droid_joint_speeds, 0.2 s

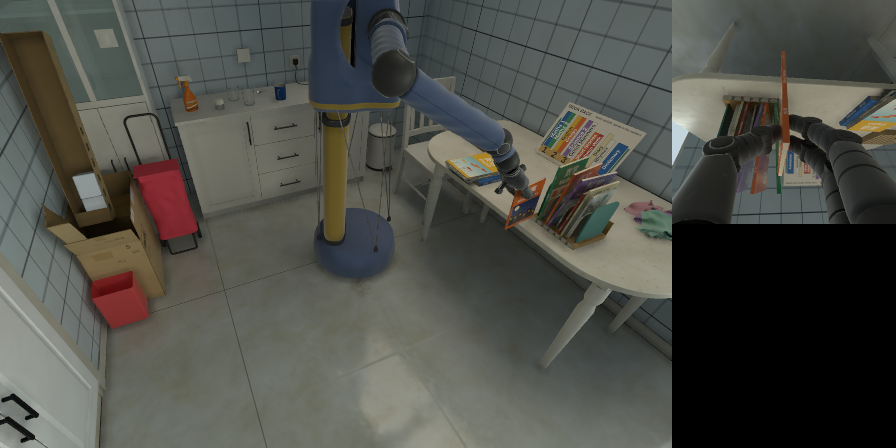R joints 54 99 -84 111 -20 9 -15, 607 -636 962, 57 35 -74, -48 88 5, 1, tips 0 -13 176, 15 11 177, -15 11 178. Torso joints 816. Base. Camera -89 -1807 1754, -2 77 -64, 100 3 1

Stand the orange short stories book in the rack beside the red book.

[-0.02, -0.04, 0.02, -0.26, 0.10, 0.13, 0.07, 1.00, 0.000, 0.000, 0.000, 0.000, 0.000, 0.000, 0.000, 0.000, 0.000, 0.000, 0.000, 0.000, 0.00]
